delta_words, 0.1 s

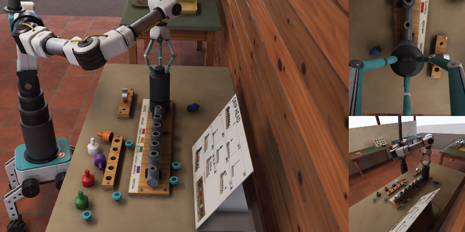R -45 799 1528, 0 100 0, -87 -1 49, 49, tips 0 -32 199, 27 15 199, -26 15 199. Base. Camera 1024, 1 56 83, 100 -2 0

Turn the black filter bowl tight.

R right 0 ccw 34 open 1t500500500i500500500m499500500 B500500500
